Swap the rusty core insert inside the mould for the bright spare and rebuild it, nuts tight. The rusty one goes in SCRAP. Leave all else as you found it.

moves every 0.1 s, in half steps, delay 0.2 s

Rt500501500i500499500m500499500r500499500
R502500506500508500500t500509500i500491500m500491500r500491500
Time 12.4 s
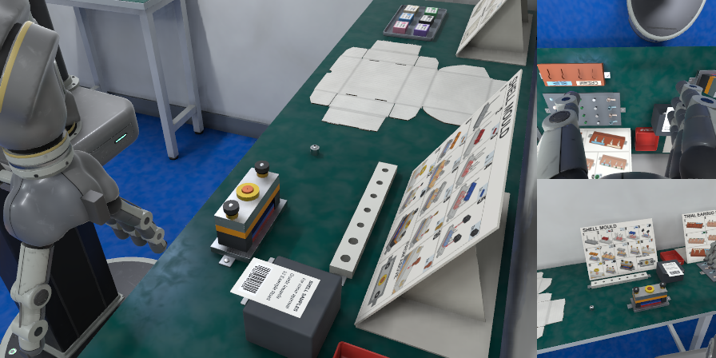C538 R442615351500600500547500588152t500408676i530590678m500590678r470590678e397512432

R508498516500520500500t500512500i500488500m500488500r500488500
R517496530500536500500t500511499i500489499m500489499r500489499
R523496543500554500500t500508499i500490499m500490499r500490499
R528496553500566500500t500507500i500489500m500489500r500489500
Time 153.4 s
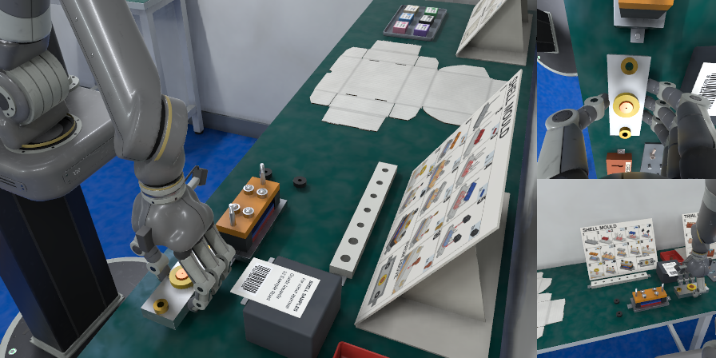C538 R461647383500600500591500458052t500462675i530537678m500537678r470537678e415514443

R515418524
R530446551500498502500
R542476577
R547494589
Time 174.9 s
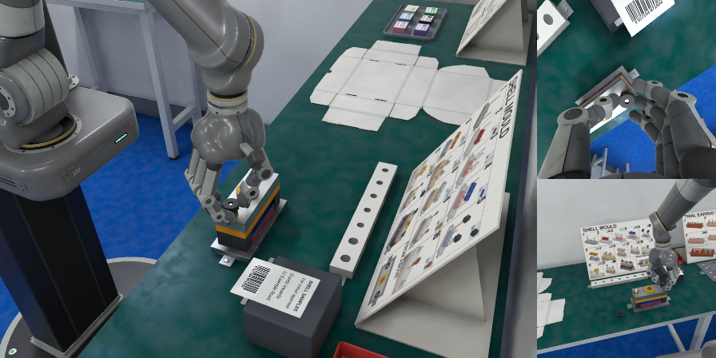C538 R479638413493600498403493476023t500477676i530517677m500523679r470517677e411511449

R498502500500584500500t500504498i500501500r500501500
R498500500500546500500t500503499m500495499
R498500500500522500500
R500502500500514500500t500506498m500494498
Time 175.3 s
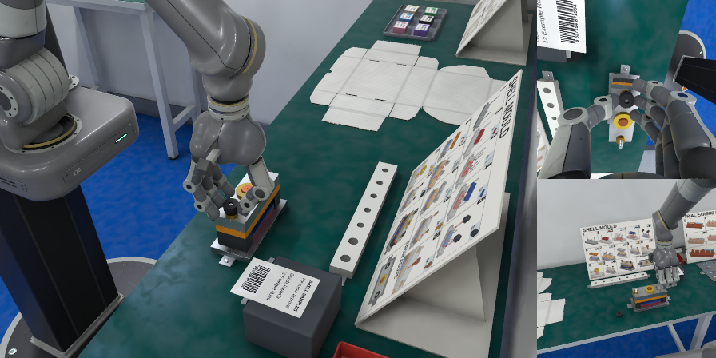C538 R478638412494600503410493544023t500476676i530518677m500522679r470518677e412512449

R498500500500514500500t500509497i500498499m500492497r500498499
R498500500500516500500
R498500500502516500500t500509497
R498500500502514500500t500510497i500498500m500491498r500498500
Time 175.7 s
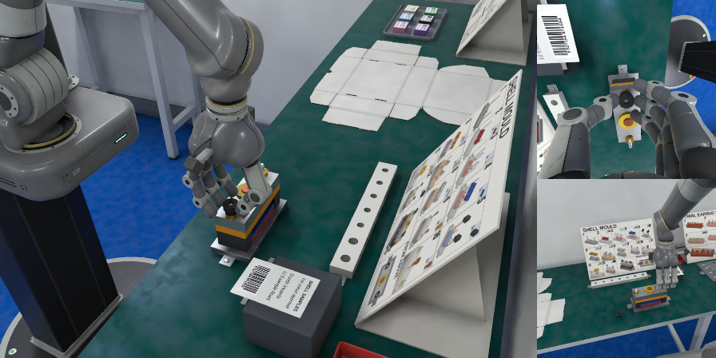C538 R479638412494600504417493555022t500476676i530518677m500522678r470517677e412512449

R498502500500514500500t500511497
R498502502500516502500m500491497e508502514
R498500502500516502500t500509497m500492497e517502528
R498502502500514500500t500507498i500501500m500493498r500501500e517502532
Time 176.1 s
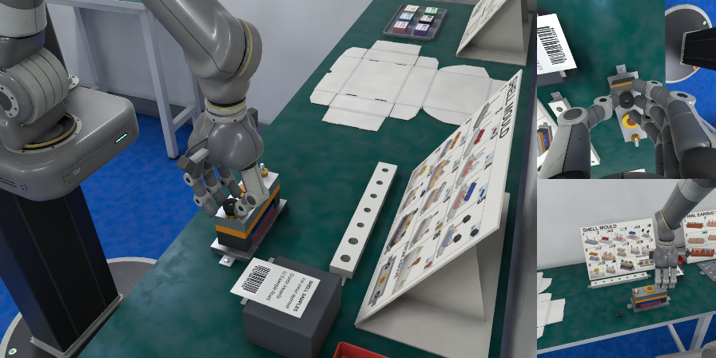C538 R479638412495600505424493565022t500477676i530516677m500522679r470515677e413512450

R498502502500514500500t500504499i500502501m500494498r500502501e517504532
R498502502500516500500t500503499i500503501r500503501e517506532
R498502502500516500500t500502500i500503501m500495499r500503501e519506533
R498500502500520500500e525508539
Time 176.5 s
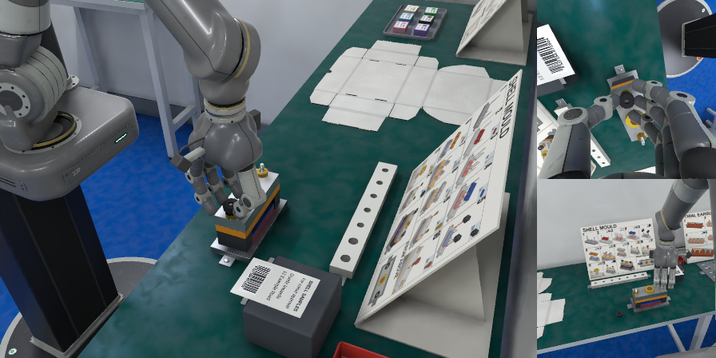C538 R479638412495600506432492573023t500477676i530517677m500523679r470516677e417513457

R498502502500526502500t500503499m500494498e531514549
R498502502500528502500m500495499e536518553
R500502500500528500500m500496499e536520555
R498502500500530500500t500505499m500495499e538524555
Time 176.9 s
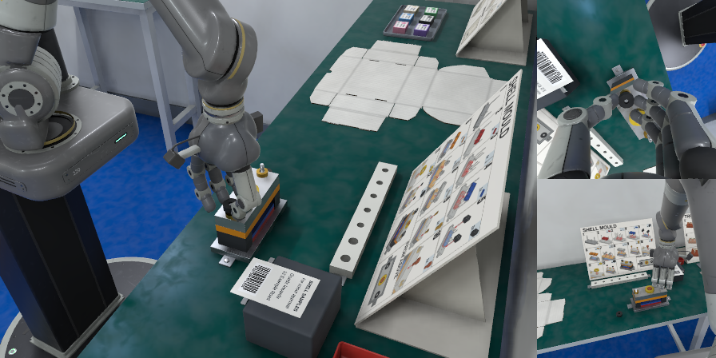C538 R478638413496600507446492584023t500475676i530519678m500522679r470518678e423515467

R498502502500530500500t500506498i500499499m500494498r500499499e538528553
R500502502500528500500e540532553
R500502500500530500500t500505499i500499500m500496499e544538553
R498502500500536502500t500501500i500501501m500499500r500501501e552550560
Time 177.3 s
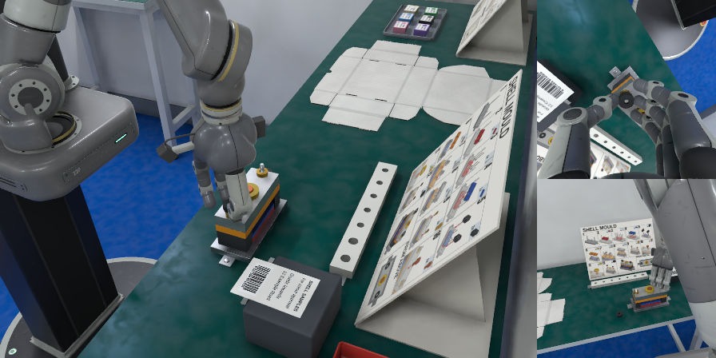C538 R478638412498600507466492594023t500476676i530518677m500522679r470518677e431521478

R498502502502542502500t500499500i500502501m500501500r500502501e562566568
R500502502502544500500t500497500i500503500m500502500r500503501e568580570
R500502500500544500500t500497500i500504500m500503500r500504500e568592566
R498502500500542500500t500496500i500505500m500505500r500505500e566596556
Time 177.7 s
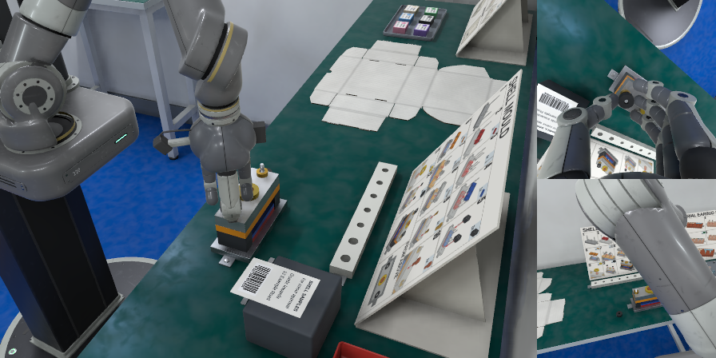C538 R478638413499600508495492600025t500474676i530519678m500523679r470519678e443535493

R500502500500528500500i500505500r500506500e543566533
Rt500499499i500504500m500502499
Rm500500499r500503500
hold
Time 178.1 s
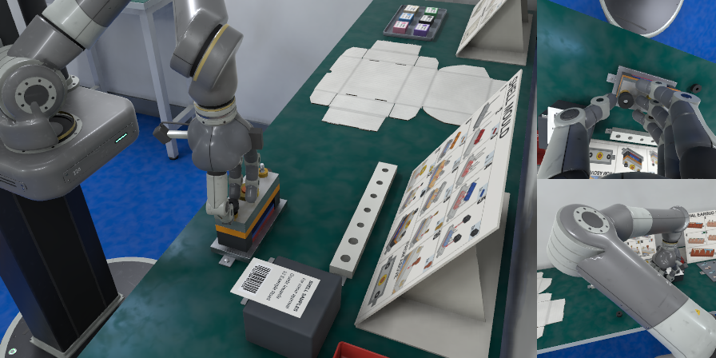C538 R479638413502600507520493598034t500470676i530525678m500528679r470524678e452548501

R500500500500494500500
R500498500500456500500
R500498500500410500500
R500498500500388500500
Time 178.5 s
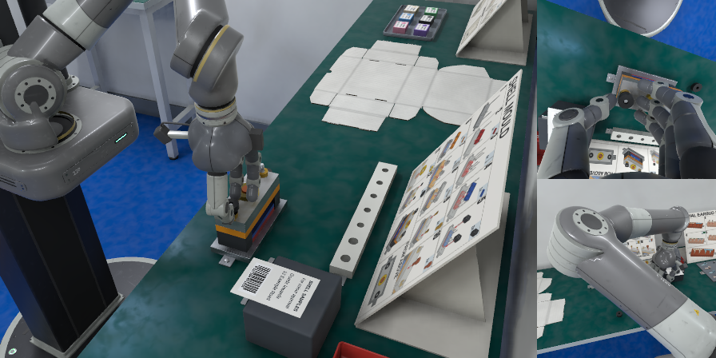C538 R478638413501600508514492599033t500471675i530526678m500527678r470526678e451546499

R500498500500386500500
R502498500500386500500e451440457
R500498500500386500500
R500498502500386500500
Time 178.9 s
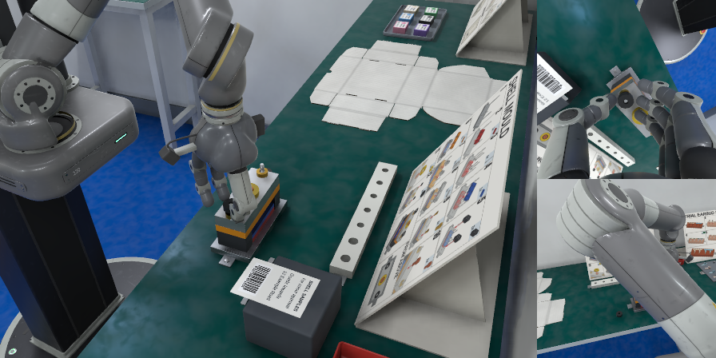C538 R478638413495600506435492576033t500471675i530526678m500527678r470526678e441532490

R500500502500386500500
R500500502500386500500
R500498500500386500500
R500498502500386498500
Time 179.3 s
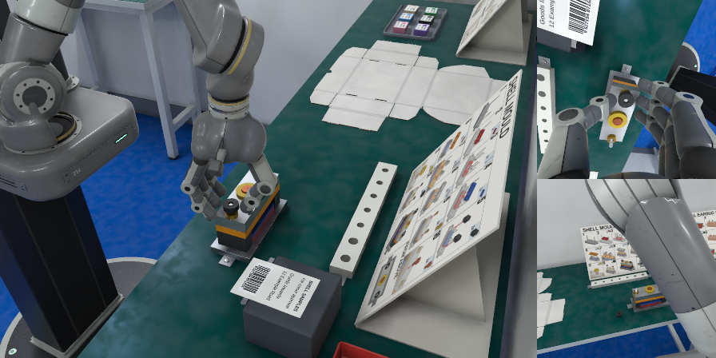C538 R478638413492600500400492497033t500471675i530526678m500527678r470526678e430521481

R498500502500386498500
R498500500500386500500
R500500500500386500500
R500500500500390500500
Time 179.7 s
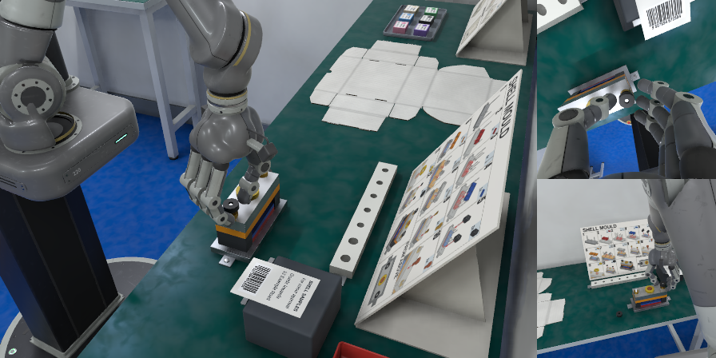C538 R478638413495600494439492421033t500471675i530526678m500527678r470526678e419514471

R498500500500396500500
R498500500500400498500
R498498500500406498500
R498498500500410500500
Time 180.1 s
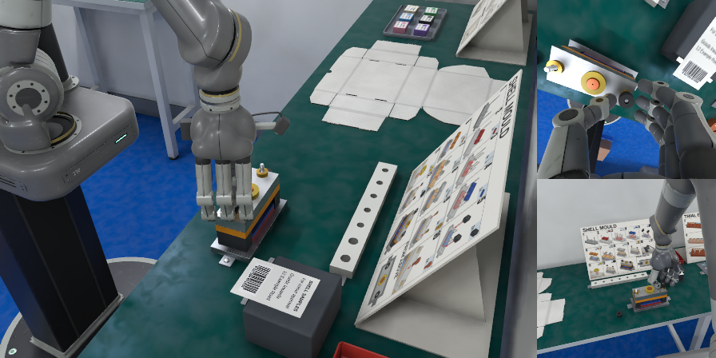C538 R478638413501600492518492402033t500471675i530526678m500527678r470526678e411511463

R500500500500412500500
R500500500500414500500
R498500498500416500500
R498500498500416500500
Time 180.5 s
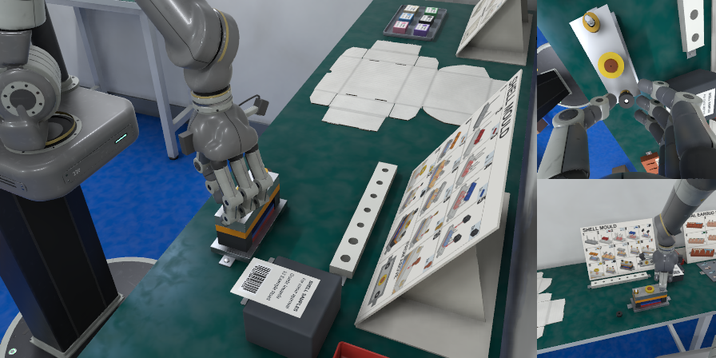C538 R478638413506600495577492437033t500471675i530526678m500527678r470526678e407510459

R500500498500414500500
R500500500500414500500
R500500500500416502500
R500500498500416502500
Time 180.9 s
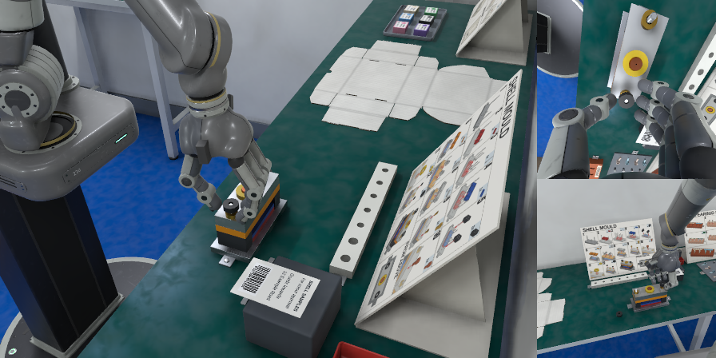C538 R478638413509600499600491497033t500471675i530526678m500527678r470526678e406510456

R502500498502414500500e516502496
R500500498502412500500
R500500500500410500500
R502500500500410500500
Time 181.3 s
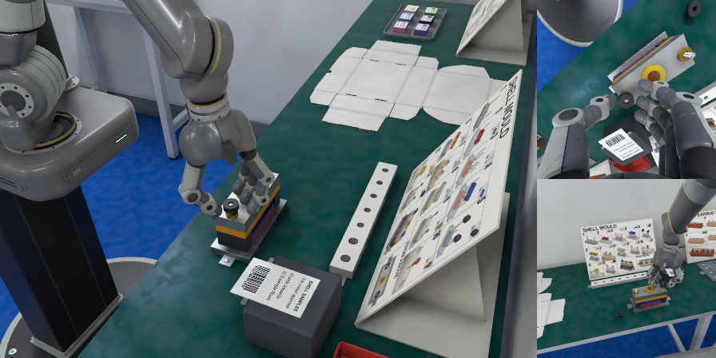C538 R478638413507600505581492558033t500471675i530526678m500527678r470526678e409510455

R502500500500408500500
R500502500500406500500
R500500498500406500500m500499500
R500500500500426500500t500504500i500496500m500495500r500496500
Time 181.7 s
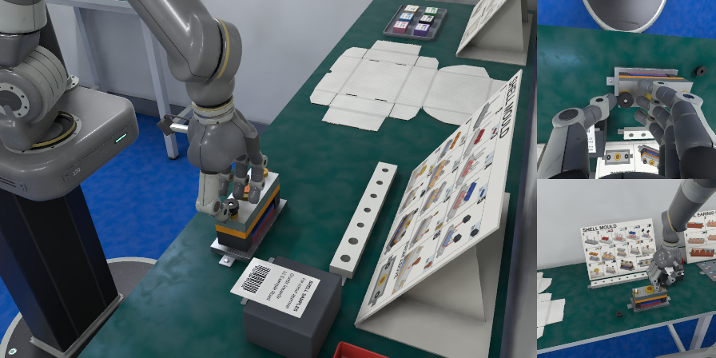C538 R478638413502600508523492597033t500471675i530526678m500527678r470526678e412511453

R502502500500458500500
R500500500500480500500i500496500m500495500r500496500
R500500500500486500500t500504500i500496500r500496500
R500500500500488500500t500507498i500497499m500496499r500497499
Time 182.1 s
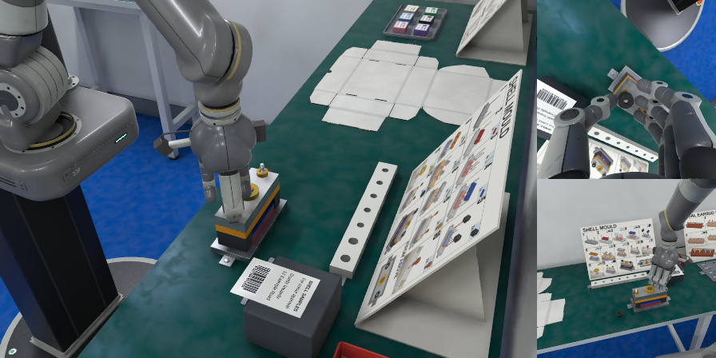C538 R478638413498600508477492597026t500474675i530523678m500523678r470523678e413512452

R500500500500486500500t500521492i500490497m500489496r500490497
R500500502500486500500t500532484i500485494m500482493r500485494
R500500502500486500500t500528487i500489496m500483494r500488496
R498498504500486500500t500524489i500494498m500481493
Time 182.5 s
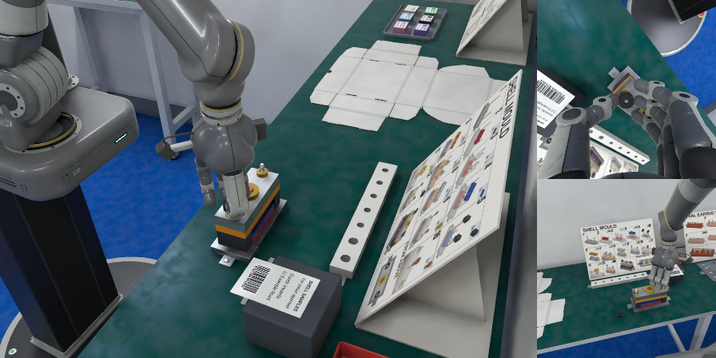C538 R478638412497600507467492594021t500478675i530516676m500522678r470516676e413512451

R498498506500486500500t500518493i500500501m500483495r500500501
R498498508500484500500t500514495i500503502m500485496r500504502
R498498506500484500500t500510497i500505503m500487497r500506503
R498500506500486500500t500508497i500506502m500489497r500506502
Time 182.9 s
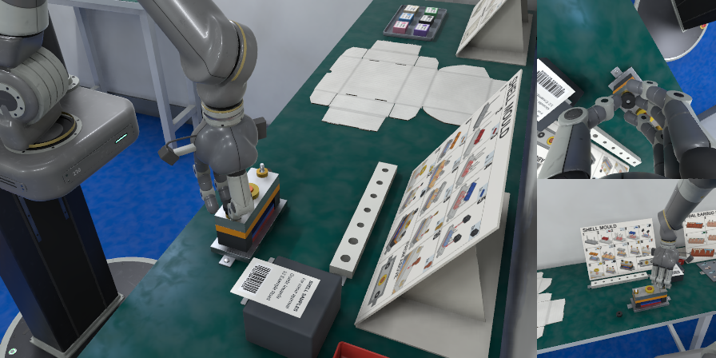C538 R479638412496600507456492590021t500480674i530508673m500524678r470508673e414512451

R498500506500486500500t500505498i500506502m500491498r500506502e492500488
R498502504502486500500t500504499i500505502m500493498r500505502e487500476
R498500504502486500500t500503499i500504501r500504501e487498474
R500500504500492500500t500505499m500493498
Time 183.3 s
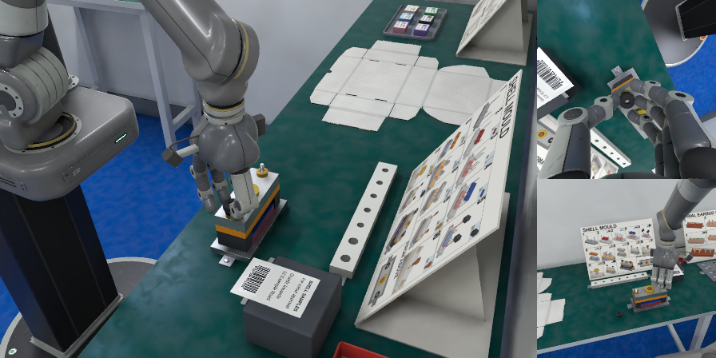C538 R479638412496600507446492584022t500477675i530515676m500523679r470515676e412512449

Rt500506498r500501500
Rt500507498i500499500m500492498r500499500
Rt500509497
R498500502500510500500t500510496i500498499m500491497r500498499
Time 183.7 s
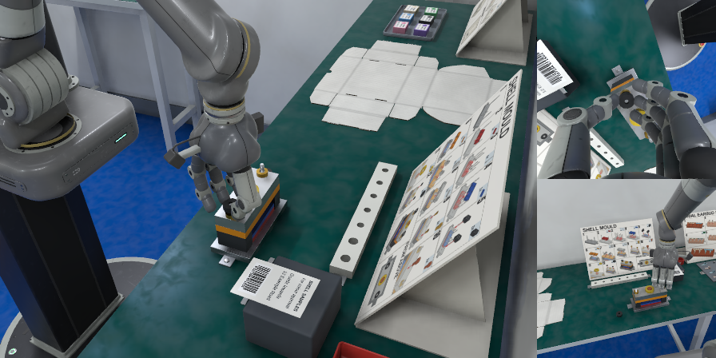C538 R479638412495600506442492581023t500476676i530518677m500522678r470518677e411512447

R498500502500548500500
R498502502500588500500t500509498i500499500r500499500
R498500502500602500500t500509497r500499500
R498500502500602500500t500510497i500499500m500490497
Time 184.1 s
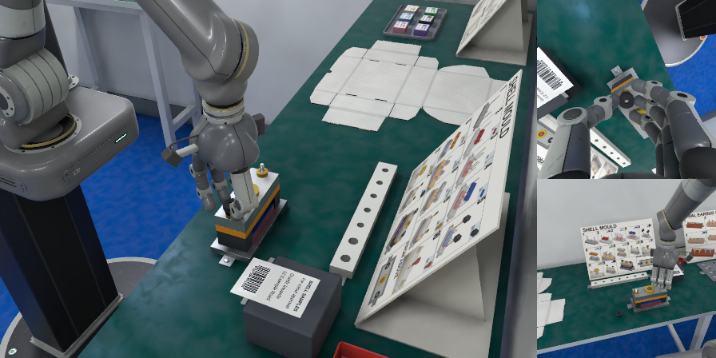C538 R478638412497600507464492593022t500477675i530516676m500522678r470516676e411511447

R498502502502600500500t500510497
R498500504502596500500t500508498i500501500m500492498
R500500504500594500500t500507498r500501500
R500502504500592500500t500506498m500493498
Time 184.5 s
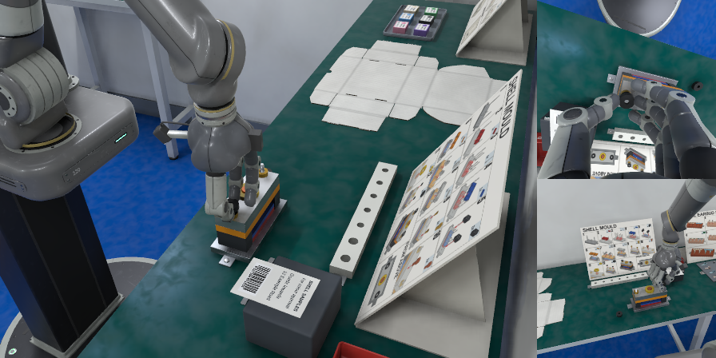C538 R478638412503600508539492592022t500477675i530515676m500522678r470515676e408510449

R500502502500590500500t500505499i500501501r500502501
R500500502500588500500i500501501
R500500502500588500500
R500502502500586500500t500504499i500501500m500494498r500501500
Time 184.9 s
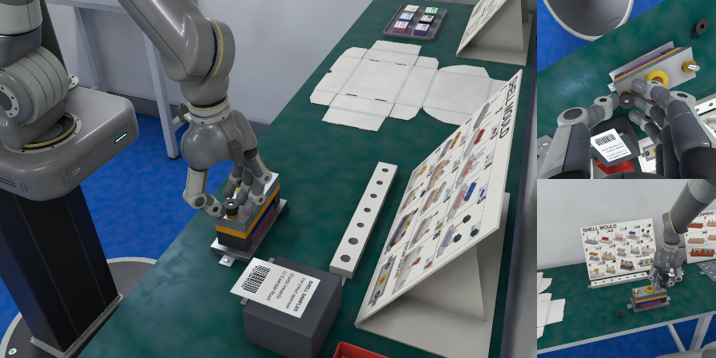C538 R478638412507600504589492545022t500477676i530517677m500522679r470517677e406510451

R502502502500584500500t500503499i500501500m500495498r500502500
R502500502500582500500t500502499i500502500
R500500502500582500500m500495499
R500502500498584500500t500505498i500499500m500494498r500499500
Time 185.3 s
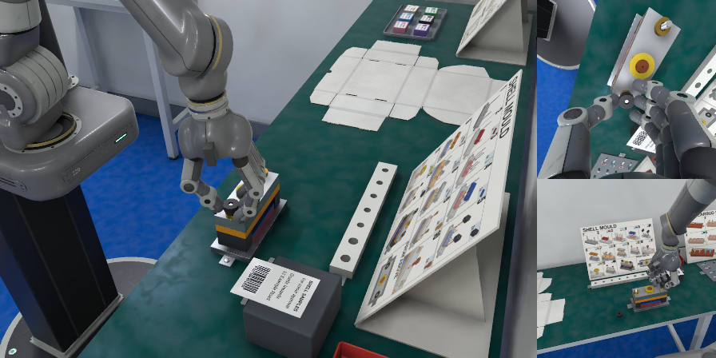C538 R478638413508600499598492482023t500476676i530518677m500522678r470518677e405509453

R500502500498586500500t500508498m500492498r500498500
R502500500500586500500t500511497i500496499m500490497r500496499
R502500500500586500500t500510497
R502500500500588500500t500508498i500499500m500492498r500499500
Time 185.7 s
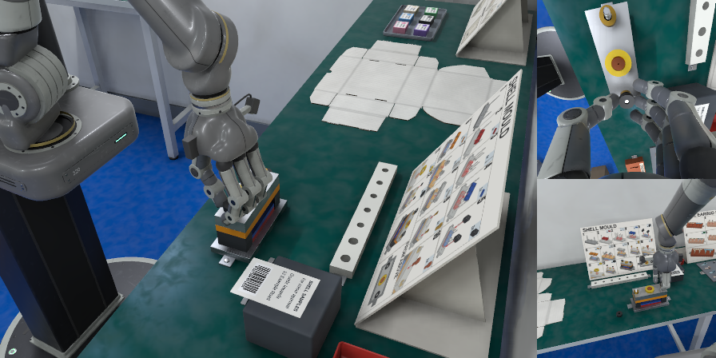C538 R478638413505600494567492426022t500477676i530518677m500522678r470518677e406509454

R502500498500590500500t500505498i500501500m500493498r500501500
R500502498500594500500t500503499i500502500r500502501
R500502498498598500500t500502500i500503501m500494499r500503501
R500500500498600500500
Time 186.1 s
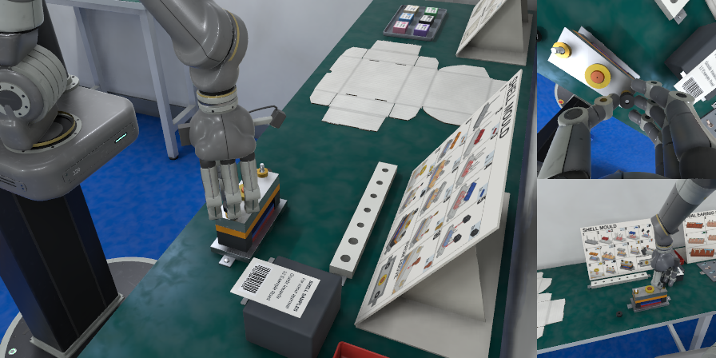C538 R478638413500600492505492400022t500477676i530516677m500523679r470516677e409510455

R500502500500604500500t500504499i500501500m500494498r500501500
R500502500500608500500t500504499m500495498e526508513
R500502498500610500500t500502499i500501500r500501500
R500502500500610500500m500496499
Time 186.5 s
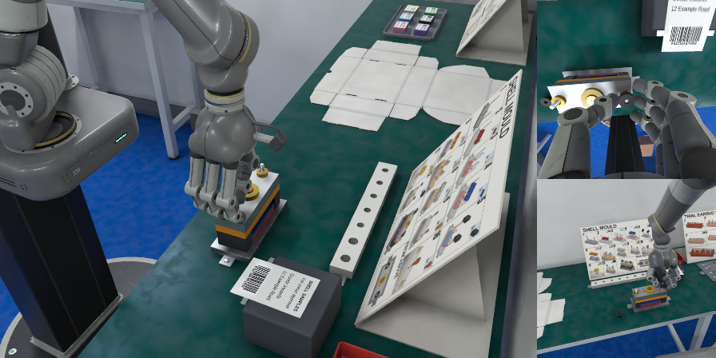C538 R478638413495600494433492426023t500476676i530518677m500522679r470518677e414512457

R500500498500614500500m500495499
R500500498500614500500t500505498i500499500m500494498r500499500
R500502500500614500500t500508497i500497499m500493497r500498499
R498502500500614502500t500509497r500497499
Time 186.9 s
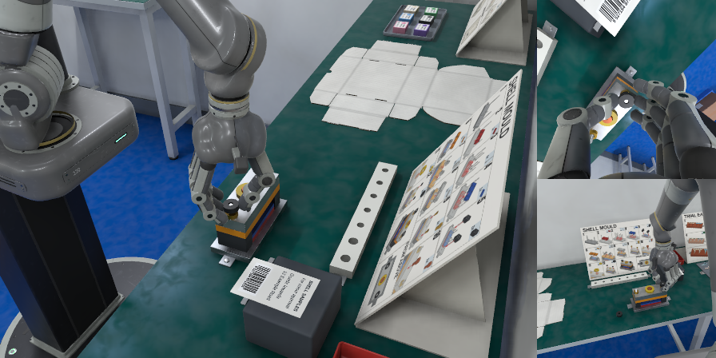C538 R479638413492600500400492504023t500475676i530519678m500522679r470519677e418513459

R498500500500610502500m500492497
R498500500500580500500t500510497i500498500m500491498r500498500e511506520
R498502500500550500500e521512537
R498502502500536500500e534520555
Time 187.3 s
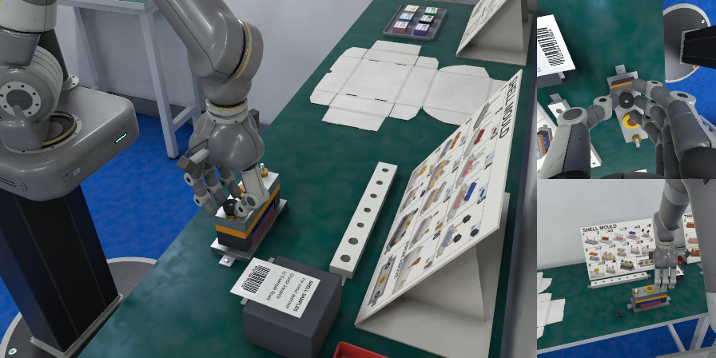C538 R479638412495600506436492576022t500476676i530517677m500522678r470516677e421514462

R498500502500534500500t500508498m500492498e542526563
R498500502500534500500t500506498i500502500m500493498r500501500e544530565
R498502502500534500500t500504498m500494498r500502500e546536563
R498502502500536502500t500502499i500501500m500496499r500501500e550544565
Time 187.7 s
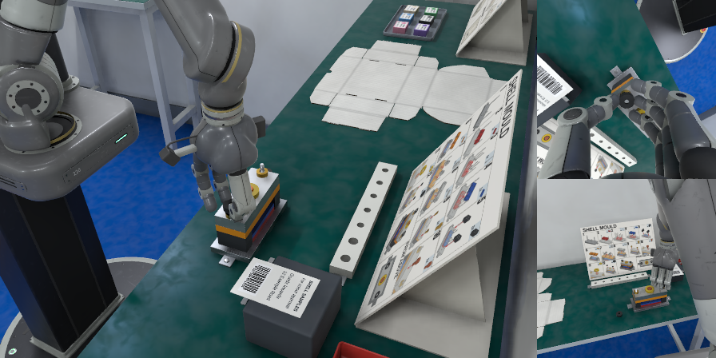C538 R478638412497600508461492592022t500477676i530515677m500522679r470516677e429519475

R498502502500540502500t500501500i500499500m500499500r500499500e558558570
R498502502500542500500t500499500i500499500m500502500r500501500e562572572
R498500502500544500500t500498500i500502500m500503500r500502500e566586570
R498502500500544500500t500497500i500504500m500504500r500504500e568596564
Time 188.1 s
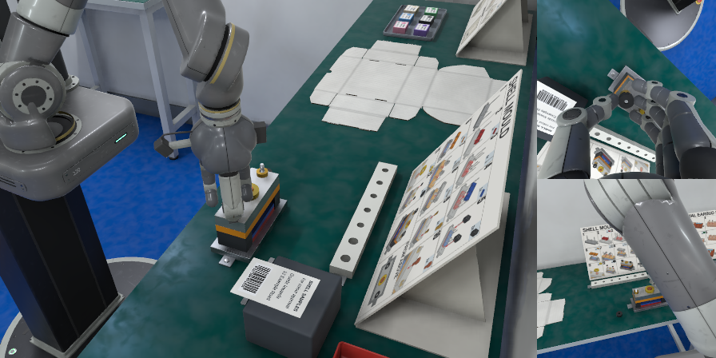C538 R478639412498600508486492599023t500475676i530517677m500522679r470517677e438527486

R500502500500536500500t500496500i500508501m500505500r500507501e559590546
R500502500502518500500i500508501m500503500r500507501
Rt500498500r500506501
R498500498t500500499i500504500m500500499
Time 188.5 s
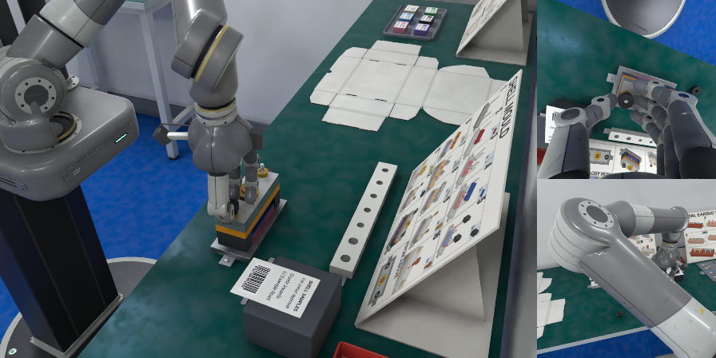C538 R478639413501600507519493598032t500471676i530522677m500527679r470522677e452548500

Ri500502500m500499499
R500500500500482500500
R500500498500436500500r500501500
R500498500500400500500
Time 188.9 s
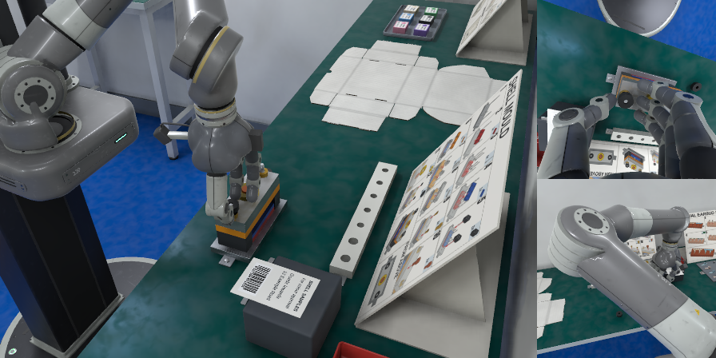C538 R478639413501600508518492598033t500471675i530526678m500527678r470526678e452547499

R500496500500386500500
R500496500498384500500
R502498502500386500500
R502500502500386500500
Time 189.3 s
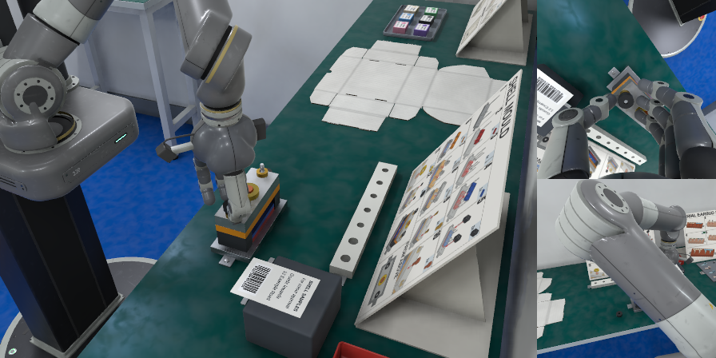C538 R478638413495600507446492584033t500471675i530526678m500527678r470526678e443534492

R500500500500386498500e447448458
R500500502500386498500
R500498502500386500500
R500500502498386500500
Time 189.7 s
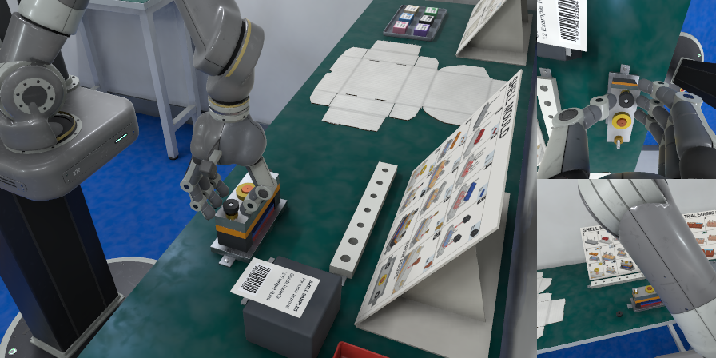C538 R478638413492600501401492511033t500471675i530526678m500527678r470527678e432523482

R498500500500386500500
R498498500500386500500
R498500500500386500500
R498500502500388500500
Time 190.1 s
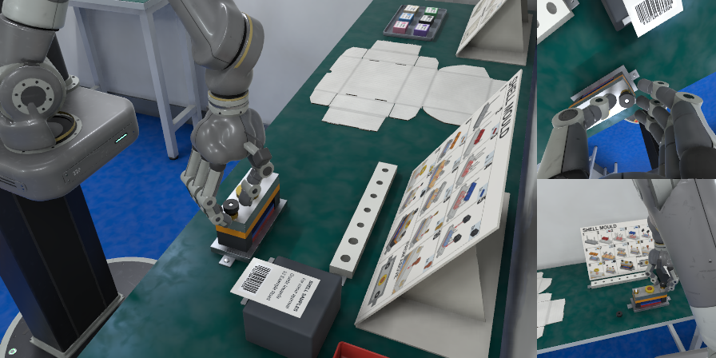C538 R478638413494600495429492430033t500471675i530526678m500527678r470527678e421515472

R500498500500392498500
R498500500500396500500
R498500500500402500500
R500500500500408500500
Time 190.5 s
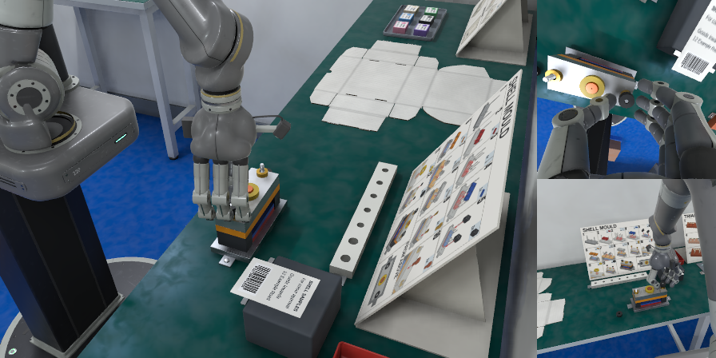C538 R478638413501600492507492401033t500471675i530526678m500527678r470527678e412511464

R500500498500412500500
R500500498502414500500
R498500500502414500500
R498500500500416500500
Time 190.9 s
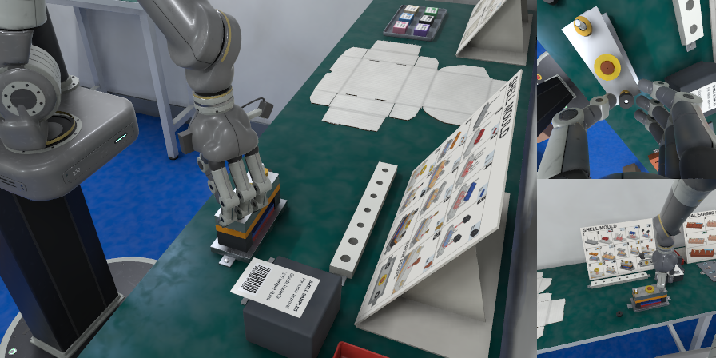C538 R478638413506600494570492429033t500471675i530526678m500527678r470527678e408510459

R498498500500416500500
R500500500500416500500
R500500498500416500500
R500500498500414500500
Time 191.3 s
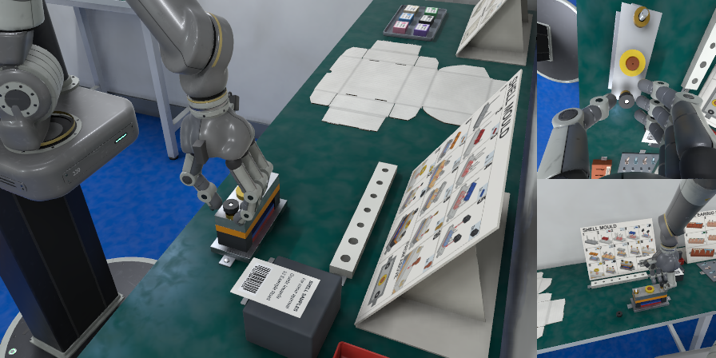C538 R478638413508600499599492487033t500471675i530526678m500527678r470527678e407510457

R502500498500414500500
R502500500500414500500e516504498
R500500500500412500500
R500500500500410500500
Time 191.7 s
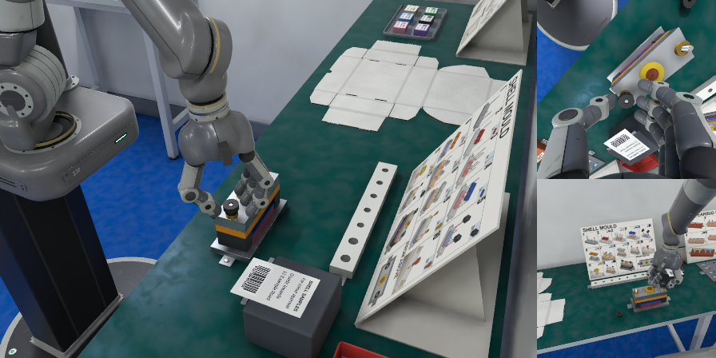C538 R478638413507600504586492550033t500471675i530526678m500527678r470527678e409510455

R500500496500408500500
R500500498500406500500
R502500502500404500500
R502500500500410500500t500504500i500496500m500495500r500495500
